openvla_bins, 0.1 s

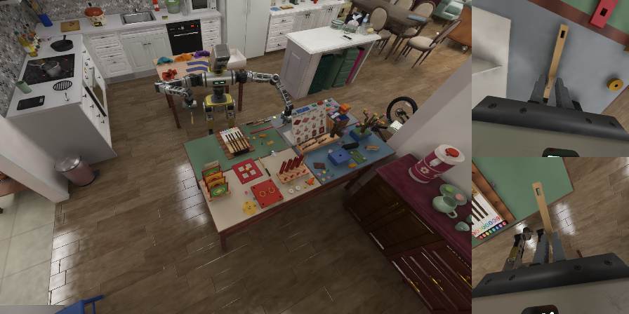R -375 -362 1665, -3 60 80, -98 12 -13, 8. L 492 -340 1994, -3 60 80, -52 -69 50, 21. Base. Camera 1407, 3 -60 -80

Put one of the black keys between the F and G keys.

128 128 128 128 128 128 0 128 128 128 128 128 128 0 128 128 128
